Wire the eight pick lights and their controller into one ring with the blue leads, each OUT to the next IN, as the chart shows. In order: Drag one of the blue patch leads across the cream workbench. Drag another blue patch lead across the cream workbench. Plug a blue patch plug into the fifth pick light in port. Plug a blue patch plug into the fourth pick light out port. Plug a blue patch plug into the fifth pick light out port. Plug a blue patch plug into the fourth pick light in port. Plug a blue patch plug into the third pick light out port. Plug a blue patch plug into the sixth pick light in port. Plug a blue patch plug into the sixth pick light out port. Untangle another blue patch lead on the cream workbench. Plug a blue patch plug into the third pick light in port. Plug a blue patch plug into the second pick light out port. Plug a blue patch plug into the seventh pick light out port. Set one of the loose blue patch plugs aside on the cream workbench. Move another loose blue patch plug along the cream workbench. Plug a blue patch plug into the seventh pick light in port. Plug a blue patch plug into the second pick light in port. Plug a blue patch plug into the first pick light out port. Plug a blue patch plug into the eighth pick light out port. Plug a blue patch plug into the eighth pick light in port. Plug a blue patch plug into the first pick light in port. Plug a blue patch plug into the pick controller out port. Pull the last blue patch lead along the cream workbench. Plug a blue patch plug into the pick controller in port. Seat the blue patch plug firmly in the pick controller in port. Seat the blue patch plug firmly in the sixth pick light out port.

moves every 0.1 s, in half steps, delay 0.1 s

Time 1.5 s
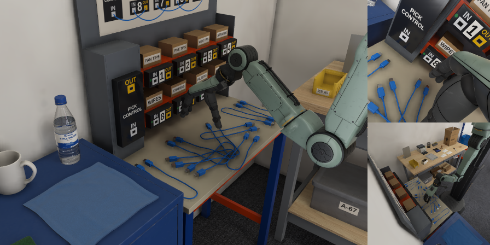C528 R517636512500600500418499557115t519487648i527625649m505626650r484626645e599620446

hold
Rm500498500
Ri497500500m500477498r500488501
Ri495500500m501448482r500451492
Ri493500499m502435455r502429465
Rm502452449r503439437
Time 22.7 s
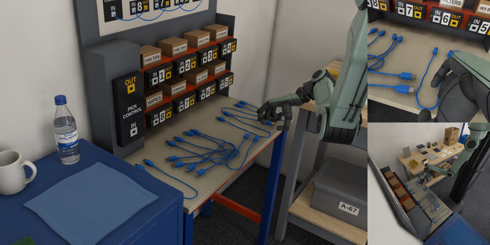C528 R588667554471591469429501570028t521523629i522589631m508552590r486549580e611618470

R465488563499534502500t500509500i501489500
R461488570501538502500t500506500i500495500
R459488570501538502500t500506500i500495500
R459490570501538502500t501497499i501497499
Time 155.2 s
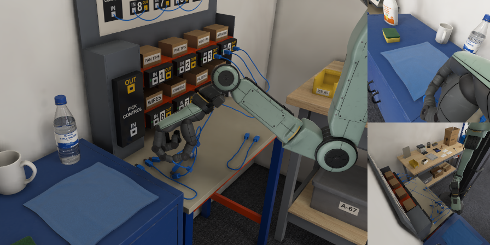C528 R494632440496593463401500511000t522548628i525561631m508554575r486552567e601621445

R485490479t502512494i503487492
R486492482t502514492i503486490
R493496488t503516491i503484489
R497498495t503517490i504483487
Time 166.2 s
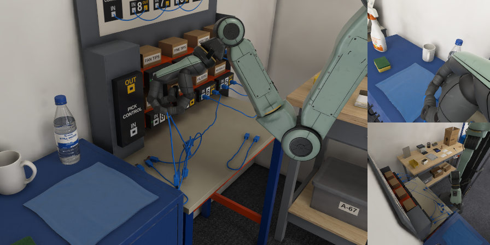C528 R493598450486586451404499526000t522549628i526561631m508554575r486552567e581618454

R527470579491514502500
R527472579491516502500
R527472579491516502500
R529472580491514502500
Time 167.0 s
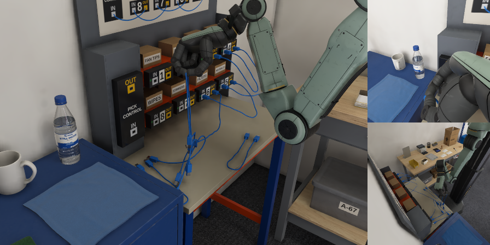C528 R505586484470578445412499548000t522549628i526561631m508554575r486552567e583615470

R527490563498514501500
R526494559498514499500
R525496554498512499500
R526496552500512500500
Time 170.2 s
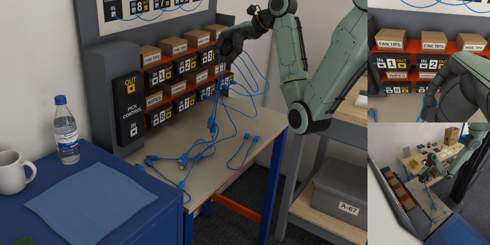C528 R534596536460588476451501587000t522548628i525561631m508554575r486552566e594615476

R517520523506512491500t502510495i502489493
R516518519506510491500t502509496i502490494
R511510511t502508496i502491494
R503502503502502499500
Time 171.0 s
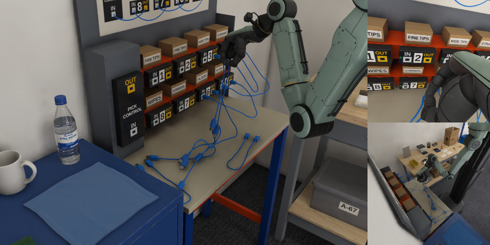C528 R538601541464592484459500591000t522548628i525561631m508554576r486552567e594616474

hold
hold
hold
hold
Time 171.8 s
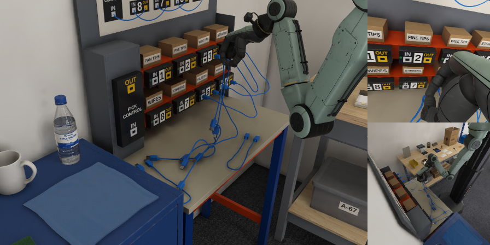C528 R538601541464592484459500591000t522548628i525561631m508554576r486552567e594616474

hold
hold
hold
hold
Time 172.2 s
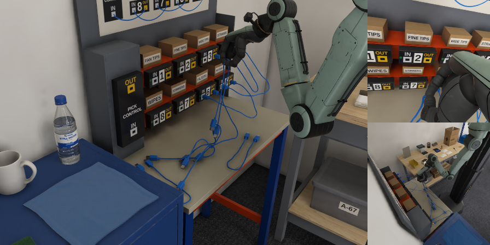C528 R538601541464592484459500591000t522548628i525561631m508554576r486552567e594616474

hold
hold
hold
R500500500
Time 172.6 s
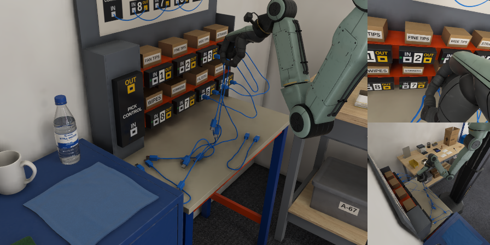C528 R538601541464592484459500591000t522548628i525561631m508554576r486552567e594616474

R500506500501492498500
R500514500501484498500
R500516500502480499500
R499518498502478499500t502509496i502490494
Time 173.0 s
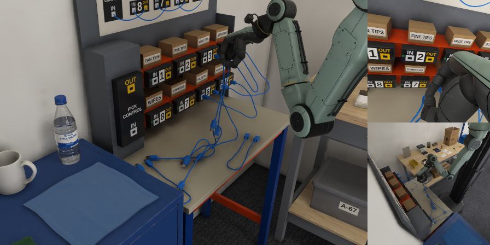C528 R538603541466592482452500588000t522548628i525561631m508554576r486552567e595616474

R499518498502478499500t502511494i502488492
R501518498502478499500t503513493i503487491
R501518498501478498500t503515492i503485490
R499518498501478498500t503517490i503483488
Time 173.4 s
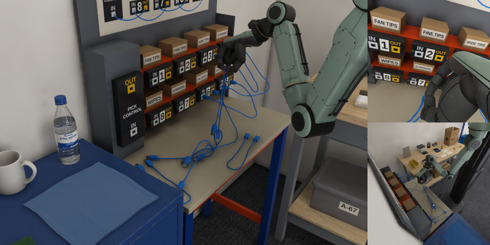C528 R538607541471593478438499578000t522548628i526561631m508554576r486552567e596616475

R499518498502478499500t503515492i503485490
R501518498502478499500t503516490i504484488
R501518498502478499500t504518490i504482487
R499518496502478499500
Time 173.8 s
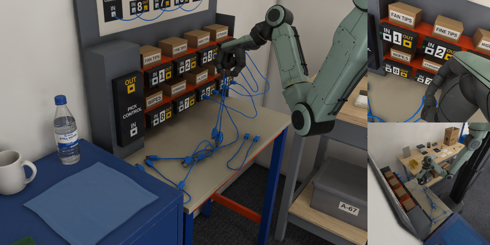C528 R538611540477594475425499566000t522549628i525561630m508554576r486552567e596615476

R499520496501478498500t503516491i504483488
R499518498501478498500t503517490
R499518498502478499500t503515491i503484489
R499518498502478499500t503515492i503485490
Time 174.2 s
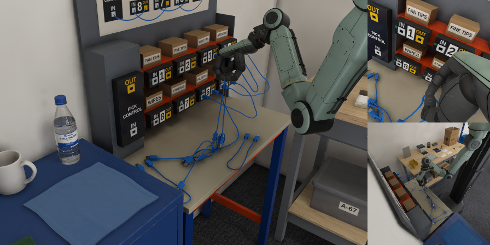C528 R538615539483595472415500552000t522549628i525561630m508554576r486552567e596615478

R499516498500480500500i503484489
R499512498500484500500t503514493i503486491
R501508498502490499500t502513493
Rt502511494i502488492r500500499
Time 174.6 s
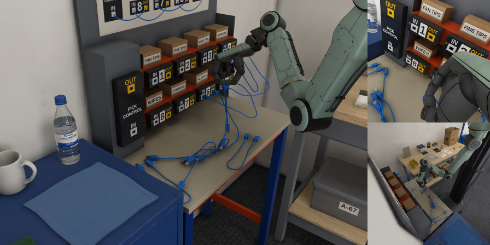C528 R538619539487595471408500540000t522549628i525561631m508554576r486552567e595614480

R500500500500500500500t502508496i502491494m500500499
hold
hold
Rm500500501r500500501
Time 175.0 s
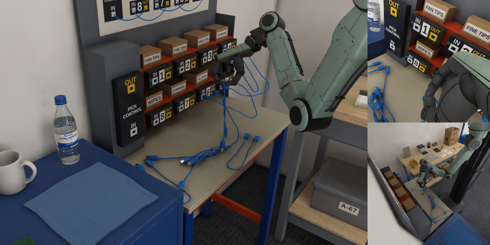C528 R538619539488595472408500539000t522548628i525561631m508554575r486552566e595614480

hold
hold
hold
hold
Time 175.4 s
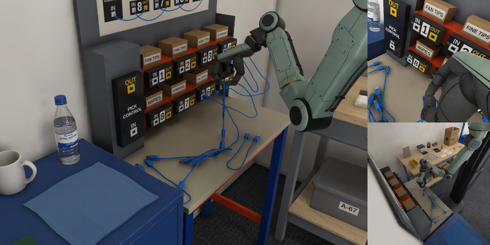C528 R538619539488595472408500539000t522548628i525561631m508554576r486552567e595614480

hold
hold
hold
R500498500498500501500
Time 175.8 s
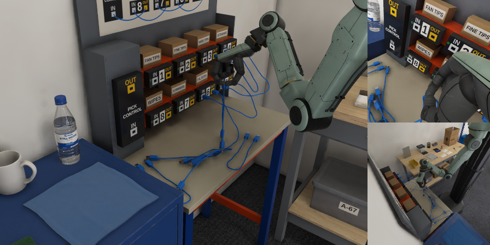C528 R538619539488595472408500539000t522548628i525561631m508554576r486552567e595614480

R495484497494500507500
R489468495492498514500
R485456496488498522500
R483452495485498525500t502509496i502490494
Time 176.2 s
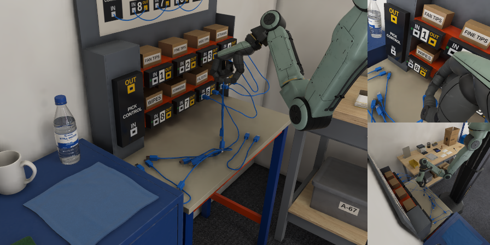C528 R536614538481592467408494539000t522548628i525561631m508554576r486552567e596613482

R472454488485496525500t502511494i502488492
R461460483488494524500t503513493i503487491
R446474477491494518500t503515492i503485490
R434486474496492515500t503517491i503483488
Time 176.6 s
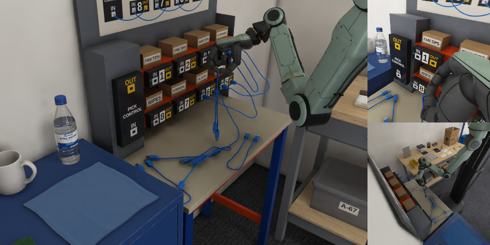C528 R528604535466584458409482537000t522548628i526561631m508554576r486552567e594612484

R430494473499490512500t504518489i504482486
R430496473501492511500
R433496472501492511500i504482487
R435500471501492511500
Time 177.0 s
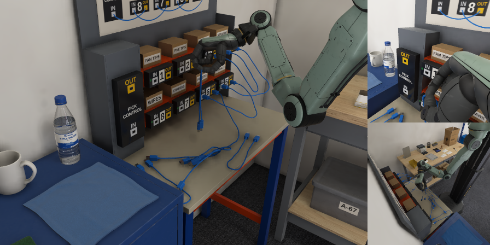C528 R513603529462581454408474530000t522549628i526561630m508554576r486552567e589612482

R437508471502496507500
R440516470503498505500
R446524471505500503500
R457532474
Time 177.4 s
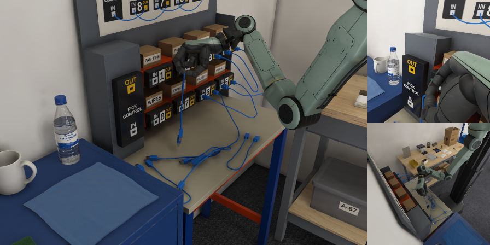C528 R499605522461580454408470526000t522549628i526561630m508554576r486552567e586613479

R485540488504502499500
R513548507503502495500
R542546528504504491500t503516491i503483488
R564546540505504489500t503512494i503487492m500500499r500500499
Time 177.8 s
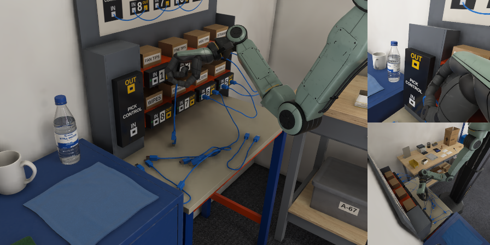C528 R497614521462582457408472526000t522549628i526561630m508554576r486552567e588614476

R569548543506502487500t502508496i502491494
R567550543506502485500t502510495i502489493
R565552542506502485500t503512494i503488492
R564554542506502485500t503514492i503486490
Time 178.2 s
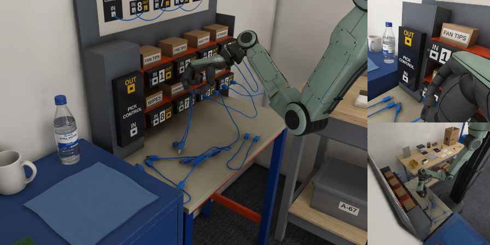C528 R513625531470587461406479528000t522548628i525561631m508554575r486552567e592615476

R560558539506502485500t503516491i503484489m500500501r500500501
R558560538506500485500t503517490i504483487
R557564536506500487500t504518490i504482487
R555568535506500487500
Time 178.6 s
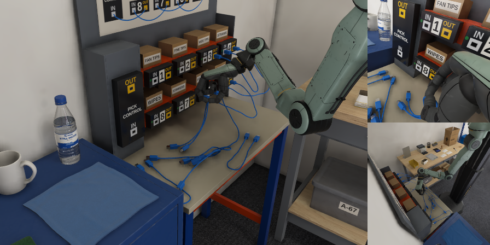C528 R527639540478591465405488528000t522548628i526561630m508554576r486552567e595615478

R550572532506500487500
R546574531505500489500
R544578528505502489500
R541580525507502489500
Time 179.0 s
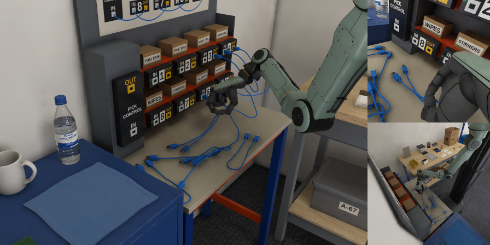C528 R538655547486593467404495528000t522549628i525561630m508554576r486552567e597614479

R532578519506500493500
R523574514503500495500
R516562510
R509546506
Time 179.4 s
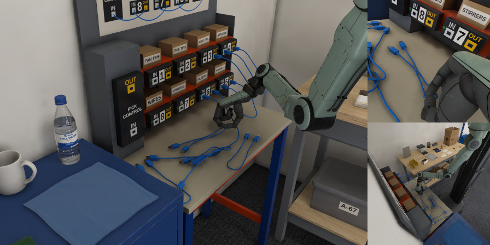C528 R545673551491595469404500528000t522549628i525561630m508554576r486552567e598614481

R503524503502500499500
R500508500
Rt504516490i504484488
Rt503512493i503487491m500500499r500500499
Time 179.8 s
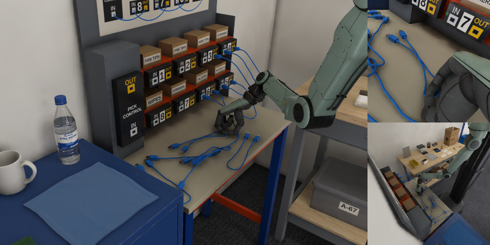C528 R546678551491595470404500528000t522549628i525561630m508554576r486552567e598614482

Rt502510495i502489493
Rt502503498i501497496m500499502r500499502
Rt501491501i499512500m500498509r500497507
Rt501484501i498518500m500499508r500498507
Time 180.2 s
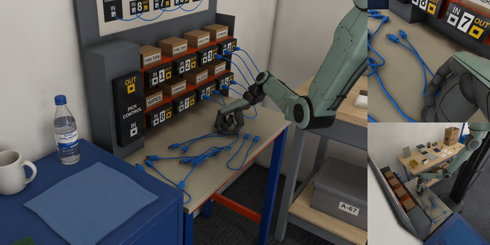C528 R546677551491595470404500528000t522548627i526561630m508554576r486552568e598614481

Rt501481502i497523501m500498510r500497509
Rt500486501i497515500m500500507r500499507
Rt499492500i498507500
Rt500495500
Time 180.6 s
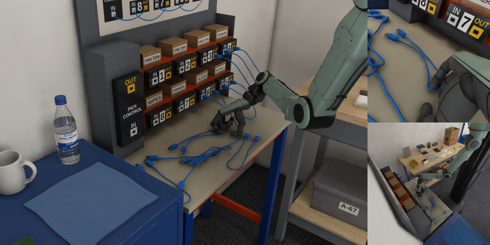C528 R546677551491595470404500528019t522529629i523584630m508552588r486548578e598614482

hold
hold
hold
Rt500501500
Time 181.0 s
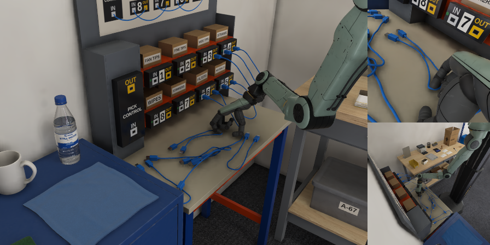C528 R546677551491595470404500528022t522527629i522585630m508553589r486549579e598614482

hold
Rt500502500
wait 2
Rt500501500
R500494500
R500488500
R500478500
R501470498
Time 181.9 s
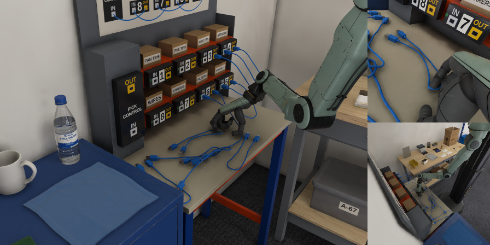C528 R546676551491595470404500528021t522528629i522585630m508553589r486549579e598614481

R501462498
R500462500
R500476500
hold
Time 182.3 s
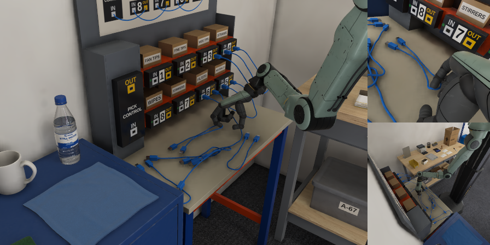C528 R546668551491595471404500528021t522528629i522585630m508553589r486549579e599614481

R500500500
hold
R498498499
R482492499
R466482497500502500500
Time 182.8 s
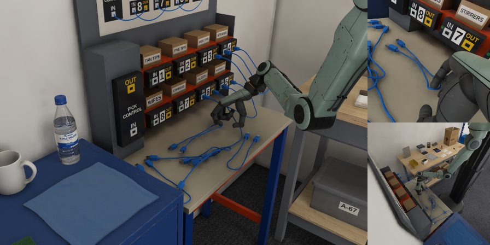C528 R545667551491595470404500528021t522528629i522585630m508553589r486549579e598614481

R473458499500508500500
R490440499500514500500
R505442497500522500500
R515454498500528500500
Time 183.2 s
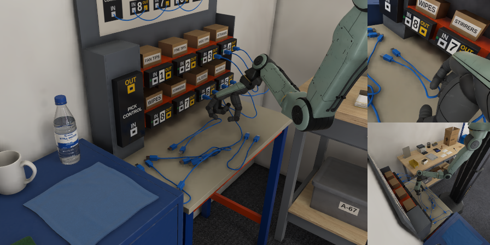C528 R541657551489595471407500536021t522528629i522585630m508553589r486549579e598615478

R516466500500526500500
R513476499498520499500
R506486500
R502496501500502500500
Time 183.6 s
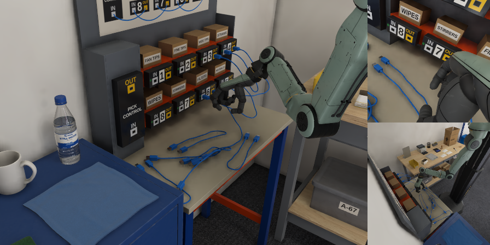C528 R544650551484595473414500551021t522528629i522585630m508553589r486549579e599617474

hold
hold
R503500497500510500500t500501500i500498500
R507500496499520502500t500505500i501495500
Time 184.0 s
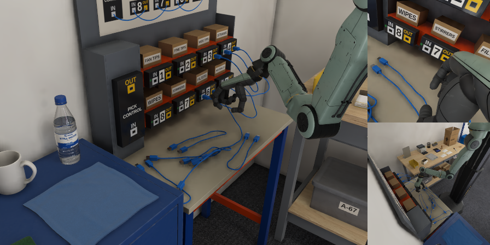C528 R544650551484595474415500552021t522528629i522585630m508553589r486549579e600617472

R510500492499528502500
R513498491499532502500i501495500
R513498491501534502500
R515500491502536501500t500501500
